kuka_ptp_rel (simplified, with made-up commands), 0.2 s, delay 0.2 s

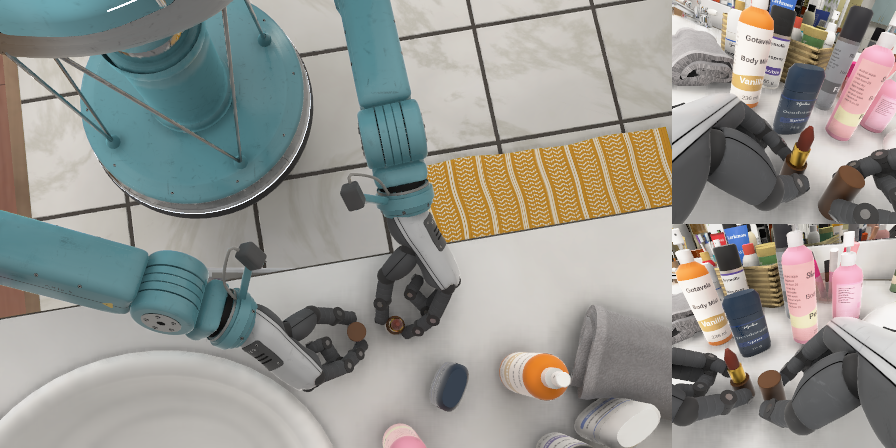R joints 63 -5 -86 56 30 -19 91, 536 220 30, -13 76 -64, 98 18 0, 9, tips 15 29 124, 16 61 126, 7 45 64. L joints -1 12 3 109 7 -34 74, 530 275 21, 64 -53 -56, -64 -77 0, 9, tips 17 -30 124, 16 -63 125, 6 -45 63. Torso joints 242. Camera 547 215 863, -17 1 -99, 19 98 -2

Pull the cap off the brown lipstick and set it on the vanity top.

R: GRIP(15.3)
R: SET_thumb({thumb_x 0.0, thumb_y -4.9, thumb_z 0.1})
R: SET_index({index_x 0.0, index_y 5.1, index_z 0.1})
R: SET_middle({middle_x 0.0, middle_y 0.0, middle_z 1.1})
L: GRIP(15.4)
L: SET_thumb({thumb_x -0.4, thumb_y 6.4, thumb_z 0.0})
L: SET_index({index_x -0.5, index_y -5.6, index_z 0.1})
L: SET_middle({middle_x 0.0, middle_y 0.5, middle_z 2.0})
